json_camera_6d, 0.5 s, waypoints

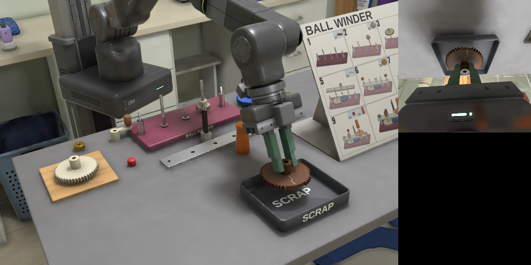R 160 56 846, 26 95 17, 85 -31 44, 21. Camera 543, -7 -87 -48
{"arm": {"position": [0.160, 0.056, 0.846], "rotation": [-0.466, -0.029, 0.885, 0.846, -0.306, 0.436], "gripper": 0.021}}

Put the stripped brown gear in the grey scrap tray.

{"arm": {"position": [0.166, 0.062, 0.841], "rotation": [-0.464, -0.023, 0.885, 0.846, -0.307, 0.436], "gripper": 0.000}}
